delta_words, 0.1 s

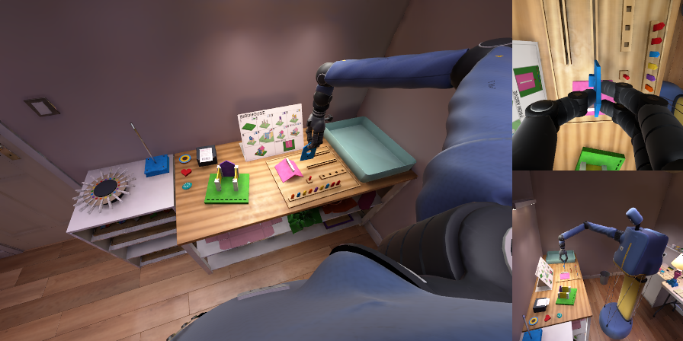R 298 690 763, 2 100 -5, 24 -5 -97, 1, tips 0 -12 176, 15 11 178, -15 12 178. Base. Head -22 50. Camera 911, 0 77 64, 100 0 0

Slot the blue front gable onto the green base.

R left 61 up 12 near 23 tipnear 1 cw 2 close 1t500513494i500490496m500492497 B500500500
